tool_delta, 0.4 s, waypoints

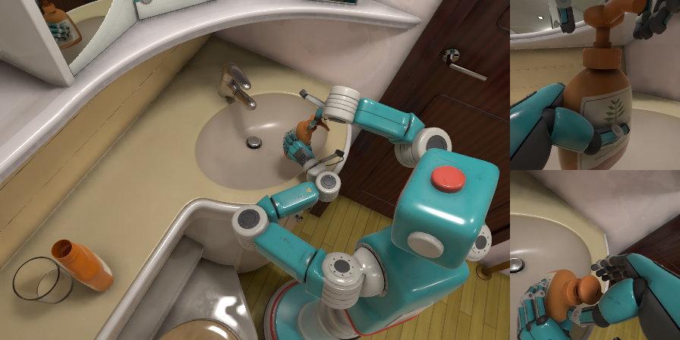R 207 619 500, -30 95 5, 55 14 82, 48, tips 9 2 82, 14 60 83, 2 60 83, -8 61 80, -18 60 71. L 181 703 507, 0 45 90, 82 52 -25, 34, tips 23 -7 81, 13 -52 83, 2 -50 83, -9 -48 80, -18 -46 72. Camera 1630, 8 87 49, 100 -10 0

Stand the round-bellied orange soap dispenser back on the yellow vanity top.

R500500476500500500501t500500500i500500500m501500500r500500500l500500500 L500499500500500500485t497449463i500529488m501514495r501507498l500501500
